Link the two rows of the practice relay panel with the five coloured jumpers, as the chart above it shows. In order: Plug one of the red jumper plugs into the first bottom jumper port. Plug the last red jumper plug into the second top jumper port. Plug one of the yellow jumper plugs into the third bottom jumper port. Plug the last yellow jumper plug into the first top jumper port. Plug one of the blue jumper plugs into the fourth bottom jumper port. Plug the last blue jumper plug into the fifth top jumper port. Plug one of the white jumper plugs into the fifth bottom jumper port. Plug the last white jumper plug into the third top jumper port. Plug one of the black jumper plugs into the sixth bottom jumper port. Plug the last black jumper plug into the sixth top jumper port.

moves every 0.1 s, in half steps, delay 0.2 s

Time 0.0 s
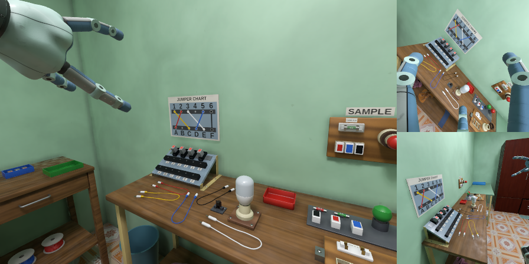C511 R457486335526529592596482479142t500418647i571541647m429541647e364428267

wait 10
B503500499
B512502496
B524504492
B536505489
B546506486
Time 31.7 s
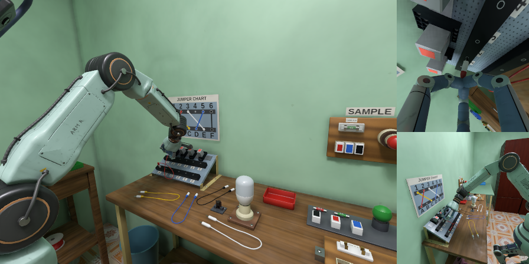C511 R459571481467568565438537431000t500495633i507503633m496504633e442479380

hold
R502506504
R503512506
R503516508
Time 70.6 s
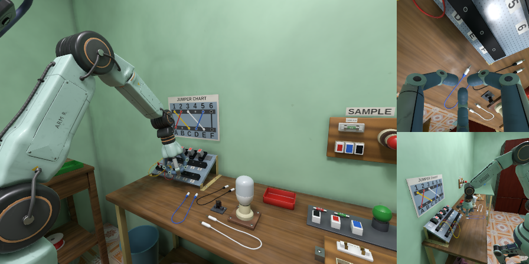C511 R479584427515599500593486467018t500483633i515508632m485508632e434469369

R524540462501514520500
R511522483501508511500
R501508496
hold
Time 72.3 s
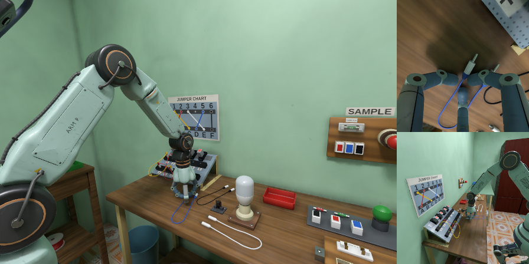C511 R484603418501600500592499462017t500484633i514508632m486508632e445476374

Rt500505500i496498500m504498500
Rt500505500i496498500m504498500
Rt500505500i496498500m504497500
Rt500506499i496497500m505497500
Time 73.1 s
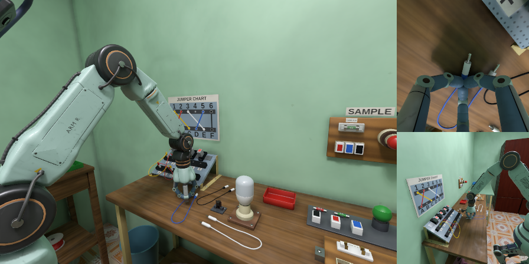C511 R484603418501600500592499462000t500493635i506505634m492505635e445476374

Rt500507495i494495495m508495494
Rt500515489i485491485m517490485
Rt500521484i479488478m523487478
Rt500516487i483489483m518490483
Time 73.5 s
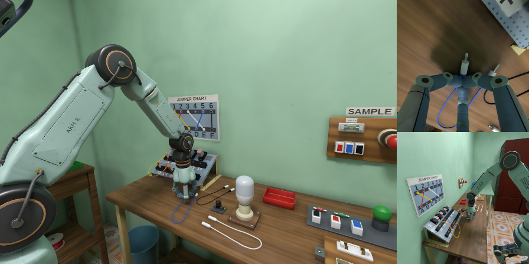C511 R484603418501600500592500462000t500492635i506504634m493503634e445476374

Rt500513490i487491487m515492488
hold
hold
hold
hold
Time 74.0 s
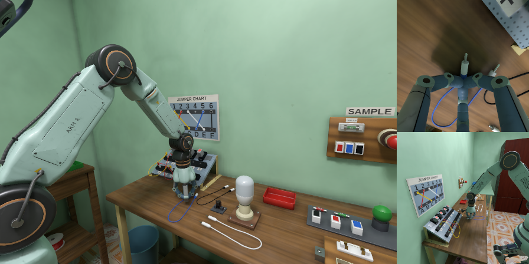C511 R484603418501600500592500462000t500493635i505505634m494504634e445476374

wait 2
R500494500
R499484501501502501500
R496476504503510506500
R493468510505520510500
R489462517509532514500
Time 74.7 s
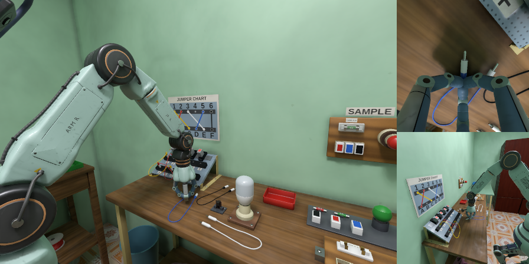C511 R484601418500600501592501460000t500493635i505505634m494504634e444475373

R486460525512542519500
R480458531511548524500
R478460536510550528500
R474462541508552529500
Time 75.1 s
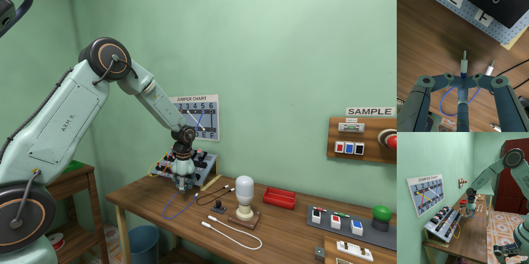C511 R480592423489599509577514438000t500493635i505505634m494504634e443472370

R472466542507550531500t500515488i484489484m517490485
R472470545504550534500t500517486i482488481m519489481
R472474545503550535500t500519484i480487478m521487478
R472476548502548537500t500520482i478486474m523486475
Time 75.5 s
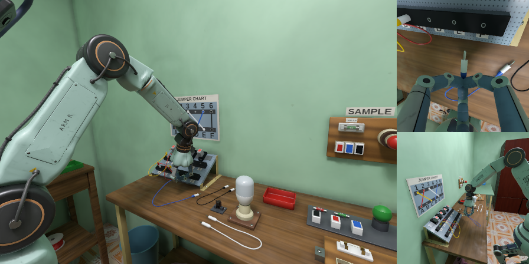C511 R474584433474594522543532415000t500493635i505505634m494504634e443472369

R472478548500546538500t500522480i476484471m525485472
R473482551498544538500t500522478i475484469m526484470
R473486551495542541500t500522479
R478494545493540540500
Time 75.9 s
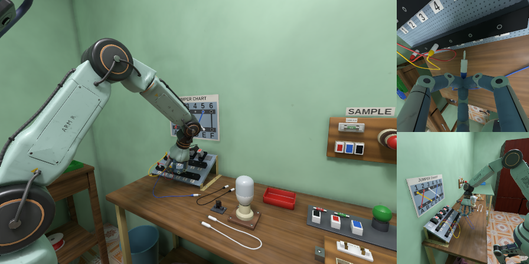C511 R468578444459585534500537407000t500494634i505505634m494504633e445475372

R485502538493536537500
R493510529494528530500t500521480i476485472m525485473
R498512517497518521500t500518484i480487478m521487479
R500508508499510513500t500514488i484489484m517490485
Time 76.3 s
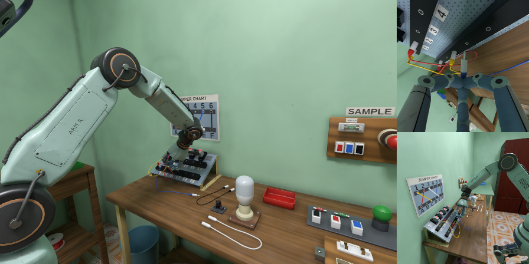C511 R463577453448574543464526411000t500494634i505505634m494504633e449480376

Rt500513490i487491487m514491488
hold
Rt500513490
hold
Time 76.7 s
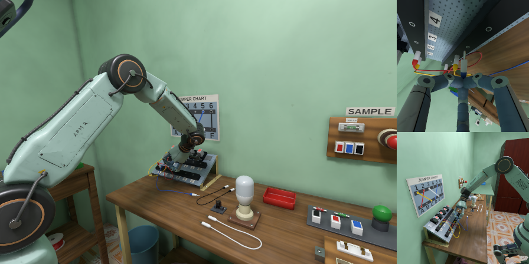C511 R463579455445570546456522413000t500494635i505505634m494504634e450481377

R501502499
R506504497
R510508498
R504510501
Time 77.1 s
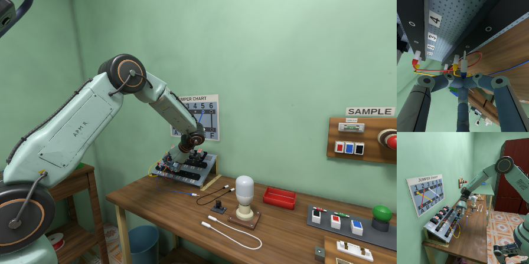C511 R463579455445570546456523413000t500494635i505505634m494504634e451482377

R496510502
R492508503
R490506505
R492508506
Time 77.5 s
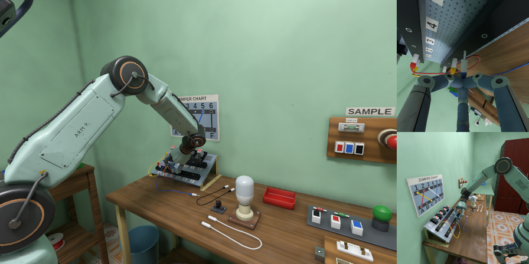C511 R464581455445570546456523413000t500494635i505505634m494504634e451483378

R493508505
R497506503
R501504501
R506500500500502497500
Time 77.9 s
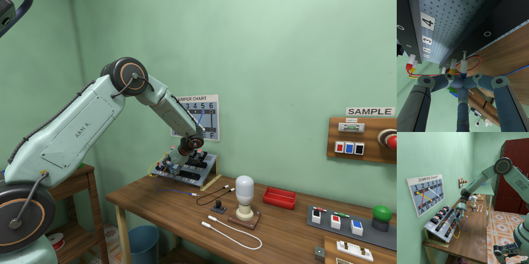C511 R462582456445570546456523413000t500494635i505505634m494504634e451483379

R508496500
R511492499498502496500t500514489i485490485m516490486
R515492498498502496500t500516487i483488482m518489483
R517492496500502494500t500518485i480487479m520488480
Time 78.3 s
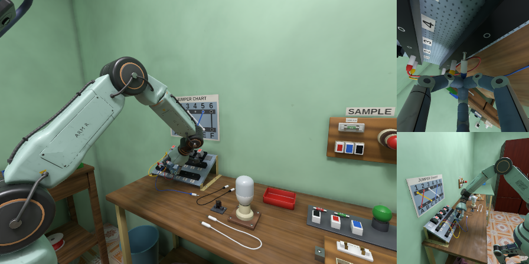C511 R463582456446571546456523413000t500494635i505505634m494504634e451482378

R518494498500504494500t500519483i478486476m523486477
R518498501498504493500t500521481i477485473m524485474
R517500502498502493500t500522479i475484470m526484470
R511502502
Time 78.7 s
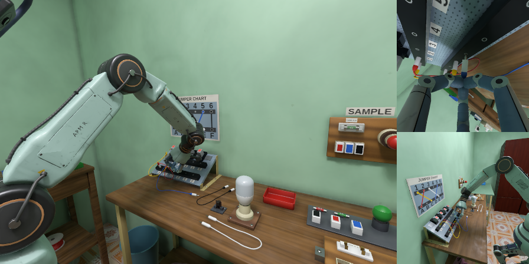C511 R466580455450573547455524414000t500494635i505505634m494504634e450481377

hold
hold
hold
R503506503
